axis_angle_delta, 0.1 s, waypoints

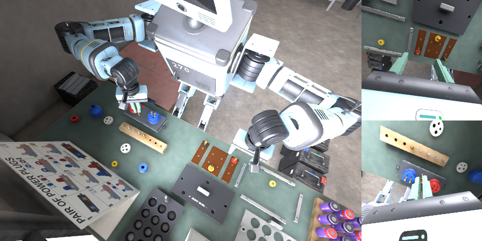R 400 -97 149, 1 1 -100, 60 -80 -1, 6. L 377 360 175, 0 -1 -100, 1 -100 1, 68. Base. Camera 686 270 754, -47 -25 -85, -51 86 3

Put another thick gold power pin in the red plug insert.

right position: -1.7 -2.9 0.4; rotation: -0.65 0.75 0.10 0.8; gripper: 0.0
left position: 0.0 0.0 -0.1; rotation: 0.82 0.58 0.00 0.1
base: 0.0 0.0 0.0
